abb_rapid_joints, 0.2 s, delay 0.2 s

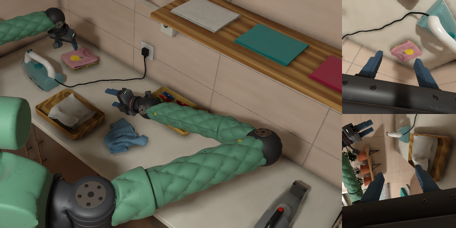R joints 97 64 -114 120 -77 1 57, 752 -179 231, 53 79 -31, 2 -37 -93, 65. L joints 93 25 -92 73 78 -70 38, 1037 73 271, 41 -9 -91, 21 98 0, 65. Torso joints 786. Base. Camera -510 -412 1340, 73 -1 -68, 6 -99 8
T_ROB_R: MoveAbsJ [97.2,64.5,-114.5,120.2,-77.1,0.5,57.0], vmax, fine, tool0;
T_ROB_R: g_MoveTo 64.7;
T_ROB_L: MoveAbsJ [93.5,25.2,-92.1,73.0,77.6,-69.7,38.4], vmax, fine, tool0;
T_ROB_L: g_MoveTo 65.3;
Set_torso [785.5];
Set_base [0.0,0.0,0.0];

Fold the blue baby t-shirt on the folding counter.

T_ROB_R: MoveAbsJ [104.6,64.2,-119.5,121.8,-90.9,13.1,67.4], vmax, fine, tool0;
T_ROB_L: MoveAbsJ [94.2,22.9,-93.0,74.8,80.8,-73.2,37.2], vmax, fine, tool0;
Set_torso [786.8];
Set_base [0.0,0.1,0.0];
